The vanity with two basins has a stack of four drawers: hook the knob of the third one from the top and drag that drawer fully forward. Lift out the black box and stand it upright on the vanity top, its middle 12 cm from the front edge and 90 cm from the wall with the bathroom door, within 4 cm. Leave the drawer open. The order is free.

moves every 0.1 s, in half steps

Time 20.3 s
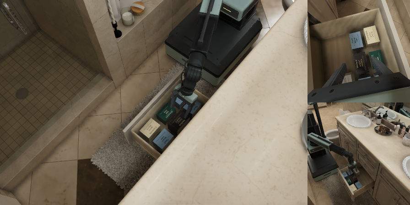C564 R510842402477594474425499566080e533779443

hold
hold
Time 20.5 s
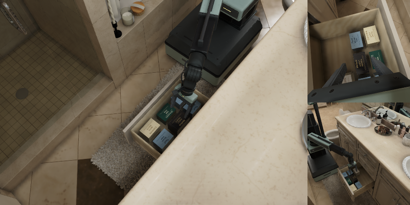C564 R510842402477594474425500566080e533779443

R501504498
R501516498e498516499
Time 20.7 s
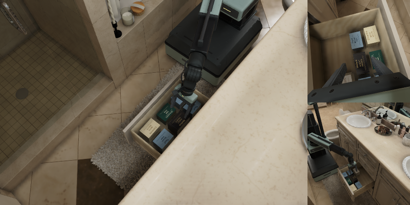C564 R510843402477594474425500566080e533779443

R500532500e498532499
R499546502e496542499
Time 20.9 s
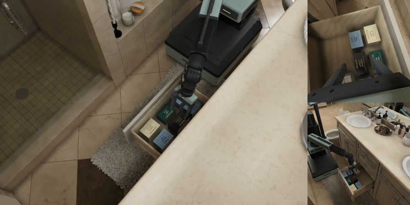C564 R510845402477594474424500566080e533782443

R500556500e494546494
R500558500e494546494
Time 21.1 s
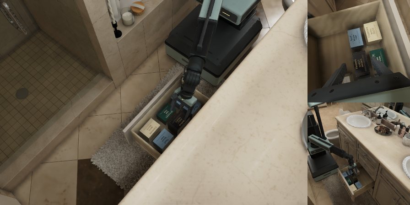C564 R510852402478594475424500566080e533787443

R498558499e495546494
R500554500e498546499
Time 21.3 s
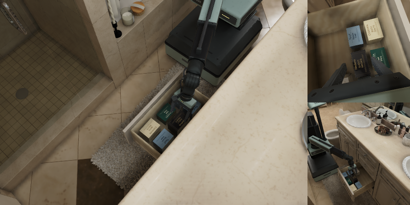C564 R510857402478595475424500566080e532793442

R500554500e498544499
R500552500e500546500
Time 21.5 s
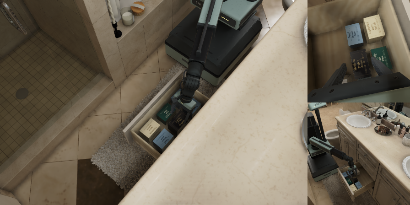C564 R510861402478594475424500566080e533798442

R500544500e503544505
R500528500e505530506
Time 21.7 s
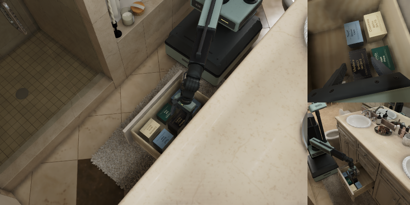C564 R510867402477594474424500566080e533802443

hold
hold
